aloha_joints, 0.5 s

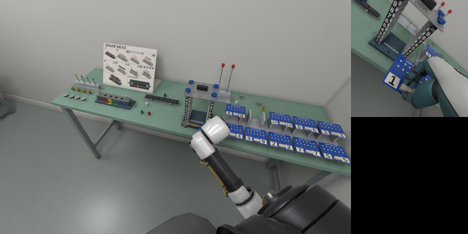R joints -5 22 122 -9 -90 50, 386 -383 132, 4 -4 -100, 71 -70 5, 9, tips 14 34 125, 24 58 126, 6 58 126, -10 43 56, -22 42 51. Torso joints 413. Base. Head -28 45. Camera 65 -44 713, 62 -33 -71, -47 -88 0
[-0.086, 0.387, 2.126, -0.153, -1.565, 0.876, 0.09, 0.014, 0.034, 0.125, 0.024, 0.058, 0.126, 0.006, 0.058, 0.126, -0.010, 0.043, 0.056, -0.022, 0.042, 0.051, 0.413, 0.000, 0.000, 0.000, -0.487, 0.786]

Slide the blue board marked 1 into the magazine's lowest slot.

[0.059, 0.149, 1.765, -0.350, -1.325, 0.812, 0.00, 0.016, 0.050, 0.120, 0.023, 0.051, 0.123, 0.006, 0.049, 0.121, -0.010, 0.043, 0.056, -0.021, 0.041, 0.051, 0.413, 0.000, 0.000, 0.000, -0.487, 0.787]
